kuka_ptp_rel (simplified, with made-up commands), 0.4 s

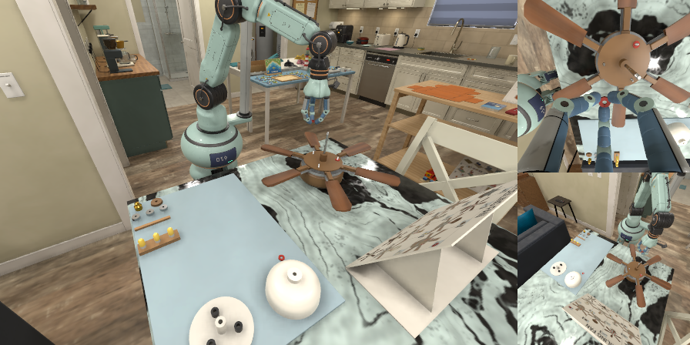R joints -29 15 91 -4 67 62, 431 228 240, 0 0 -100, 85 -53 0, 13, tips 0 -13 147, 13 7 147, -12 8 146. Torso joints 282. Base. Camera 1038 -375 574, -70 42 -57, 52 86 0

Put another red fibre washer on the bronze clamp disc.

PTP_REL {A1 -1.80, A2 5.12, A3 3.38, A4 -0.58, A5 -8.74, A6 -3.12}
GRIP(0.0)
